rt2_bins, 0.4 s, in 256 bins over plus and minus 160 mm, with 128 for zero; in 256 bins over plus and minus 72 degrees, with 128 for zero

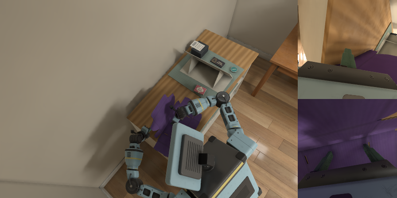R 543 -159 22, 30 7 -95, 23 -97 0, 96. L 620 52 41, 13 -67 -73, 14 -72 68, 0. Base. Camera 122 207 1562, 41 -20 -89, -68 -72 -16

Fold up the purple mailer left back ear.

0 154 131 122 128 128 124 32 128 128 128 128 128 128 255 128 128 128
